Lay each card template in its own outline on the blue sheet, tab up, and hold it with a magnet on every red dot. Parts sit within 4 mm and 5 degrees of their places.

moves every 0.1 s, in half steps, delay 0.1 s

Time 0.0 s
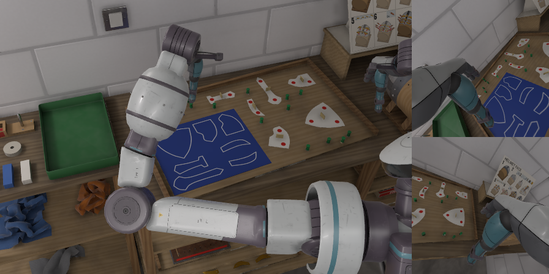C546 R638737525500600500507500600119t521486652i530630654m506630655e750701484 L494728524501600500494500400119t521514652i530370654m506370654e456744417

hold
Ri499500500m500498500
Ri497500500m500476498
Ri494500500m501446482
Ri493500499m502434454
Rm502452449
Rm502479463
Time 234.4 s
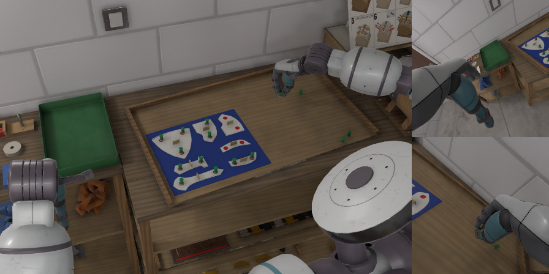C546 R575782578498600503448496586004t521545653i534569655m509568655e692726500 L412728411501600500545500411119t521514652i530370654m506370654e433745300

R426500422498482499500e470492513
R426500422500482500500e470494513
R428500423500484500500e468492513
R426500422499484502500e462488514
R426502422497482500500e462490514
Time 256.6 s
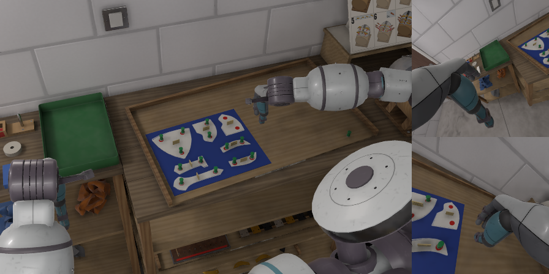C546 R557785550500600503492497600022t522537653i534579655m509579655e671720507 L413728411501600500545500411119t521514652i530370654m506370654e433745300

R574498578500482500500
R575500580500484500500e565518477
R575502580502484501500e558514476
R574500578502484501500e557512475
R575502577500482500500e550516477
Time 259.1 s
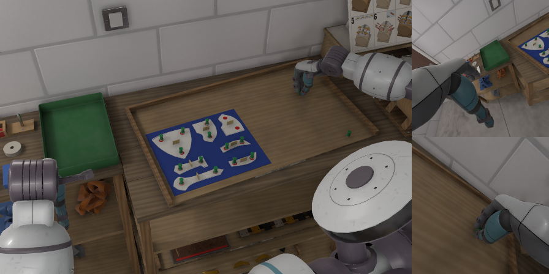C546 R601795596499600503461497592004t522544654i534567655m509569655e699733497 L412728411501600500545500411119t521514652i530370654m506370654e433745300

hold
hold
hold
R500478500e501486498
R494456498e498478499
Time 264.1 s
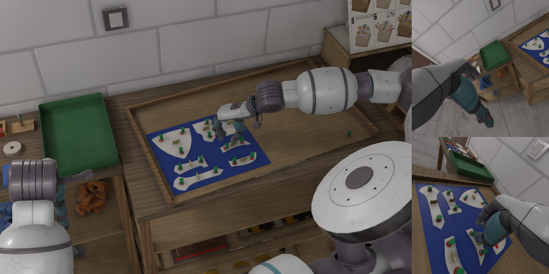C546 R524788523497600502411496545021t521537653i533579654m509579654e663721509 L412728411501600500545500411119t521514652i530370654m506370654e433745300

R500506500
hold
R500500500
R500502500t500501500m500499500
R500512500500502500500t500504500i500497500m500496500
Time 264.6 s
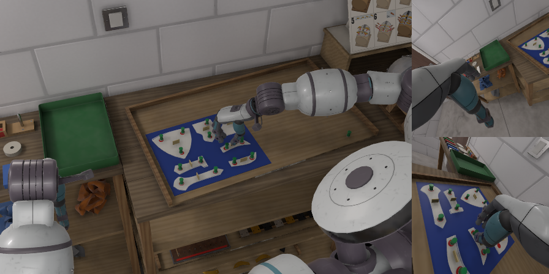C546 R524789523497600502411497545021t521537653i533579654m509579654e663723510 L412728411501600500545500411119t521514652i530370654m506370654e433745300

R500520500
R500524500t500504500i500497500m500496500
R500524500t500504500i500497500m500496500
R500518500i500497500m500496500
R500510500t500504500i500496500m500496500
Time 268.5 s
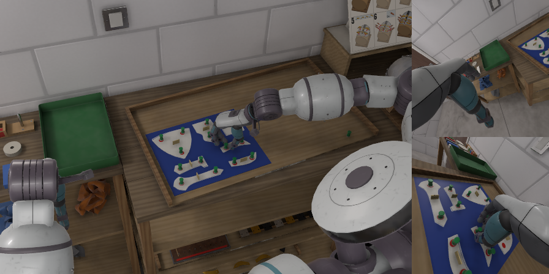C546 R523795523497600502411497546023t521537653i530591655m509569655e662726510 L412728411501600500545500411119t521514652i530370654m506370654e433745300

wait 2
R500498500
R500490500
R500482500e500486500
R500472500e498476496
R500466500e501476496
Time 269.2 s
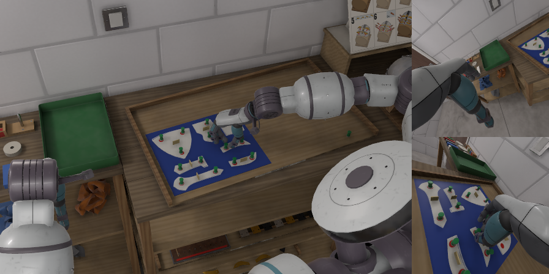C546 R523793523497600502411497546024t521537653i530593655m509569655e662725510 L412728411501600500545500411119t521514652i530370654m506370654e433745300

R500476500e500486497
Re500500500
hold
hold
hold
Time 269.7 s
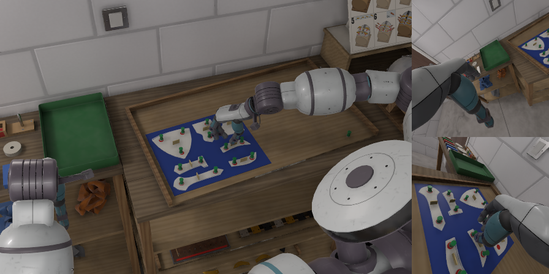C546 R523788523497600502411496546024t521537653i530593655m509569655e662722510 L413728411501600500545500411119t521514652i530370654m506370654e433744300

hold
R500494500t501500500i503486500m500511500
R500488500
Ri503489500
hold
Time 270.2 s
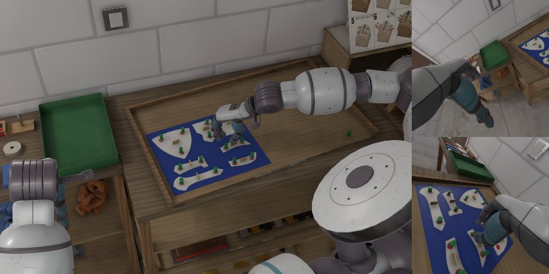C546 R523787523497600502411496546022t521537653i533581655m509578654e662722510 L412728411501600500545500411119t521514652i530370654m506370654e433745300

hold
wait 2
R516492502
R538486506
R570488510500502500500e569498482
R593494513e588500474
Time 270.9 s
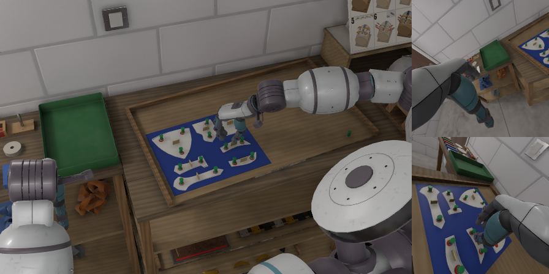C546 R526786524497600502411496546022t522537653i534579655m509580655e666722509 L412728411501600500545500411119t521514652i530370654m506370654e433745300

R606498515500504500500
R608500517498506499500
R608498517498506499500e597512458
R608500517500504497500
R606498515501504498500
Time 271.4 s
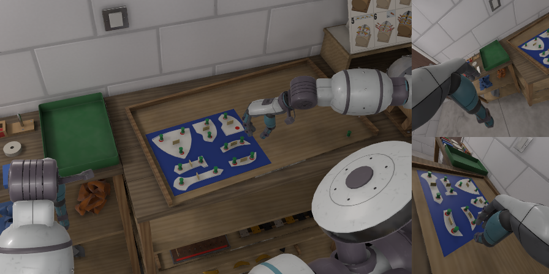C546 R553785527497600502413496549022t522537653i534579655m509580655e691724500 L413728411501600500545500411119t521514652i530370654m506370654e433745300

R608500517500506500500
R608500517498506499500e590520440
R608500517498506499500e582518439
R606498515498506499500e580518435
R606498515498506499500
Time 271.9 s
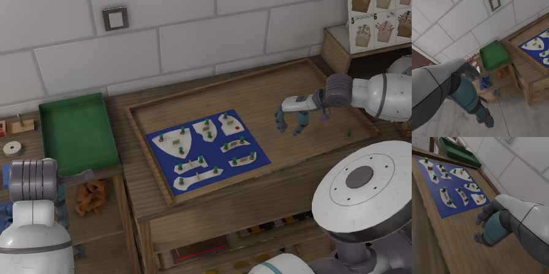C546 R581785531497600502415496553022t522537653i534579655m509580655e715730485 L413728411501600500545500411119t521514652i530370654m506370654e433745300

R606500515500506497500
R608500517501506498500
R608502517500506500500
R608500517498506499500
R608500517498504499500
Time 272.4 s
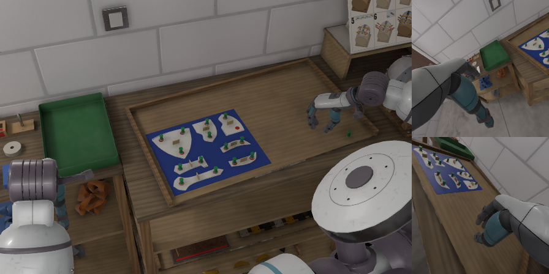C546 R609785535497600503418496558022t522537653i534579655m509580655e733738467 L412728411501600500545500411119t521514652i530370654m506370654e433745300

R604502516498504499500
R590512513
R573522513501502498500
R544526508
R518524503
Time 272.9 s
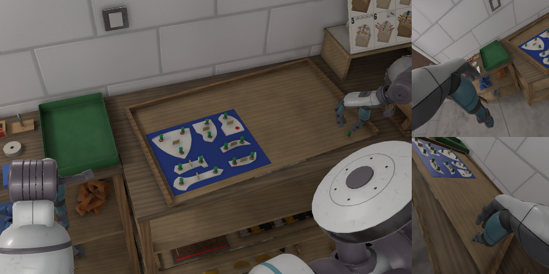C546 R634787539497600502420496560022t522537653i534579655m509580655e744743451 L413728411501600500545500411119t521514652i530370654m506370654e433745300

R502516501
hold
hold
hold
R500508497t500504500i500495500m500496500
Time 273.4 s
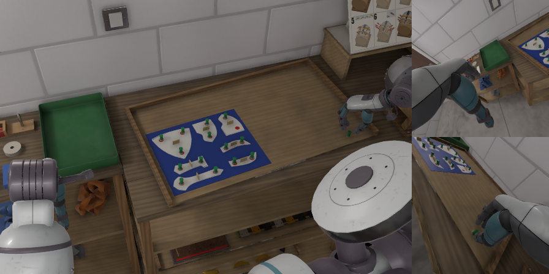C546 R636791539498600503420497560022t522537653i534579655m509580655e744744449 L412728411501600500545500411119t521514652i530370654m506370654e433745300

R500516497t500505500i500494500m500495500
R498522499t500505500i500493500m500495500
R500520500t500505500i500493500m500495500
R500516500t500505500i500493500m500495500
R500508500t500505500i500493499m500495500
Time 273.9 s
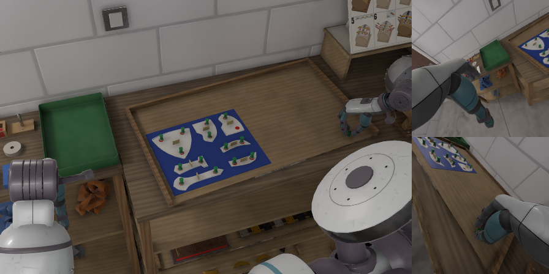C546 R636795539498600503420497560008t522543653i534570655m509573655e745744449 L412728411501600500545500411119t521514652i530370654m506370654e433745300

Rt500505500m500495500
R500502500t500502499i499498499m500499499
hold
hold
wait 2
R500478500
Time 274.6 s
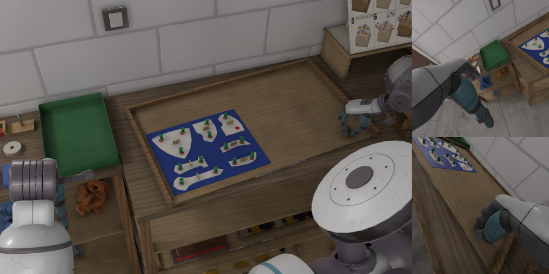C546 R636795539498600503420497560004t522545653i534566655m509571654e745744449 L412728411501600500545500411119t521514652i530370654m506370654e433745300

R494454501
R465438503500496500500
R431440505498488499500
R403460509498472499500e450468583
R390484512500456500500e437460593 Le498500499
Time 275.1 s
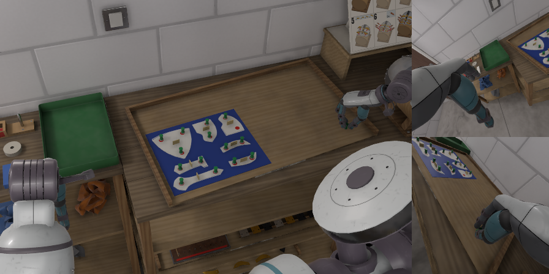C546 R629784539497600502418497557004t522545653i534566655m509571654e741742455 L413728411500600500545500411119t521514652i530370654m506370654e433744300

R385498513500446500500e423458595
R385500513500442500500
R383500512499440502500
R383500512499440502500
R384502510500440500500e386480591
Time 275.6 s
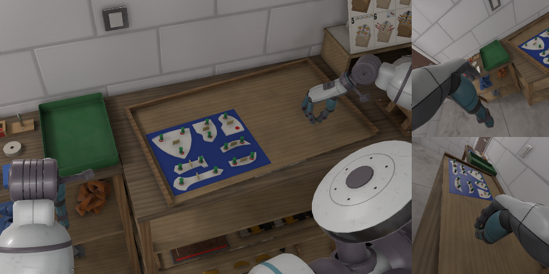C546 R600782542497600501401497513004t522545653i534566655m509571654e721732480 L413728411500600500545500411119t521514652i530370654m506370654e433744300

R384500510500440500500e379484587
R383500512500442500500e368490581
R383502512499442502500e358498575
R383502512500442500500e348504568
R383502512500442500500e341506558
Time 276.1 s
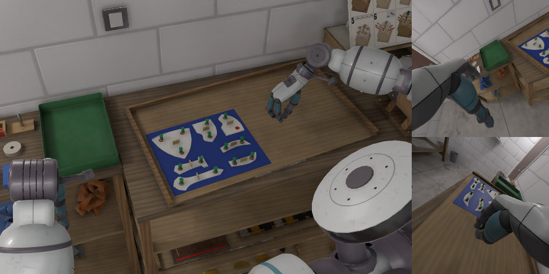C546 R569782545497600498408497461004t522545653i534566655m509571654e688729502 L413728411501600500545500411119t521514652i530370654m506370654e433744300

R384504510500442500500e335504546
R387508510500446500500
R403532509503462500500
R424556508503478500500
R461558505e445522506
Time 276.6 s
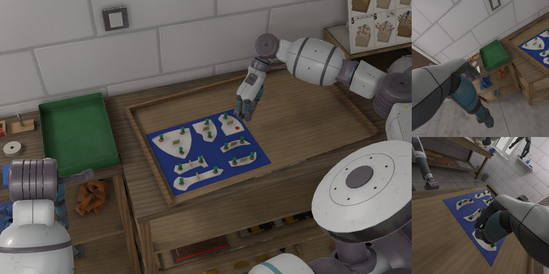C546 R540785548498600497437496423004t522545653i534566655m509571654e647732513 L412728411501600500545500411119t521514652i530370654m506370654e433744300

R488546503
R502526501
R503510500500500500500
hold
R500500500
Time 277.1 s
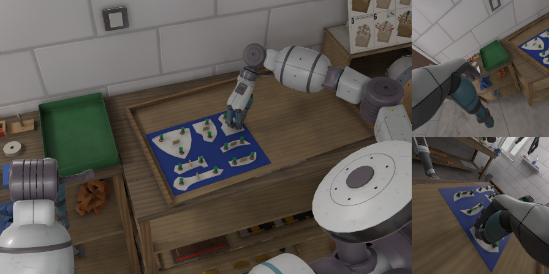C546 R535795549498600497440496420004t522544653i534567655m509571654e640737514 L413728411501600500545500411119t521514652i530370654m506370654e433744300

Rt500501500m500499500
Ri500499500
Rt500499500i500501500m500501500
R500500500500498500500
Rt500499500i500501500m500502500
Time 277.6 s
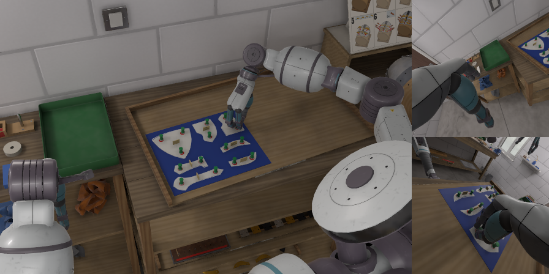C546 R535795549498600497440496420005t522544654i534567655m509571655e640737514 L413728411501600500545500411119t521514652i530370654m506370654e433744300

Rt500499500i500502500
R500498500t500497500i500504500m500504500
R500494500t500494500i500509500m500506500
R500488500500502500500t500491500i500513500m500509500
R500480500t500492500i500511500m500508500
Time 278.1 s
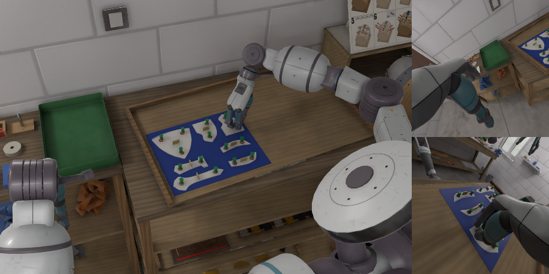C546 R535795549498600497441496420013t522540653i534572655m509576654e640737514 L412728411501600500545500411119t521514652i530370654m506370654e433744300

R502470501t500495500i500507500m500505500
R506450502e504474498
R515434506500502500500e514462495
R536424512501512498500
R554426518501522498500
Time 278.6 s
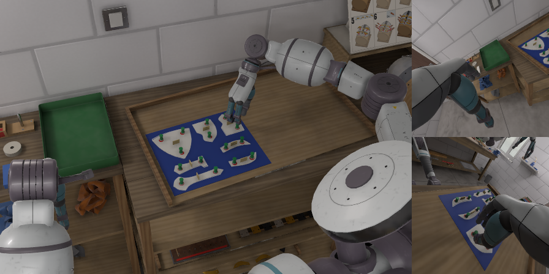C546 R536784549498600497439496420030t521533653i534583655m509584655e641731513 L412728411501600500545500411119t521514652i530370654m506370654e433744300

R563436520500530500500
R560446520499532502500e577476488
R560450520499532502500e575472484
R558452519500528500500
R548458516500520500500
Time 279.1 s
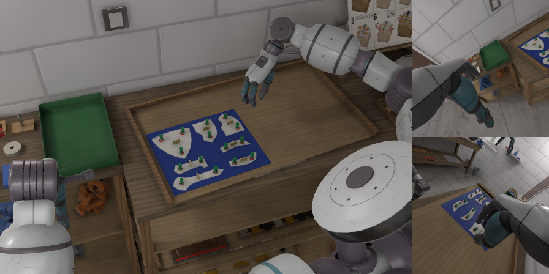C546 R551768554498600498422497438030t521533653i534583655m509584655e659724511 L413728411501600500545500411119t521514652i530370654m506370654e433745300

R533472513500510500500
R515486506
hold
R500502500
hold
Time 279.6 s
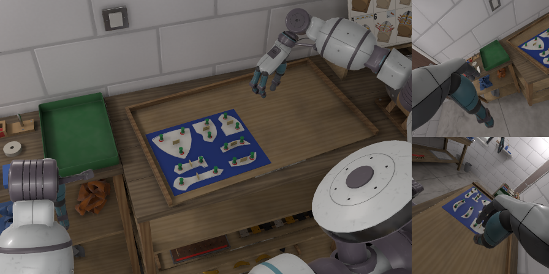C546 R559762557497600498416497446030t521533653i534583655m509584655e666722509 L412728411501600500545500411119t521514652i530370654m506370654e433745300

hold
hold
hold
hold
hold
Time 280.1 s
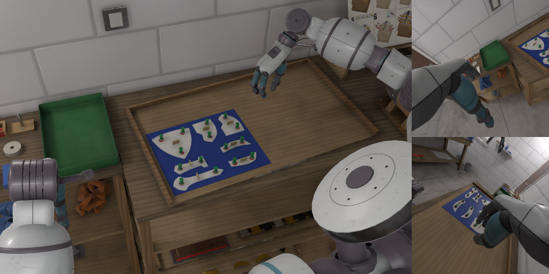C546 R559762557497600498416497446030t521533653i534583655m509584655e666722509 L413728411501600500545500411119t521514652i530370654m506370654e433744300

hold
hold
hold
hold
hold
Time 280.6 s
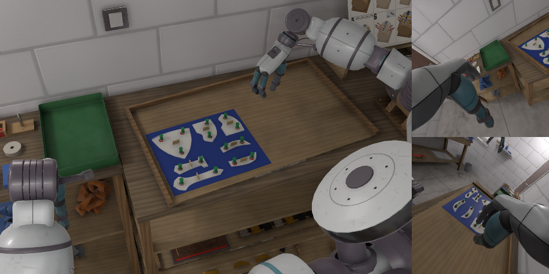C546 R559762557497600498416497446030t521533653i534583655m509584655e666722509 L412728411501600500545500411119t521514652i530370654m506370654e433744300

done
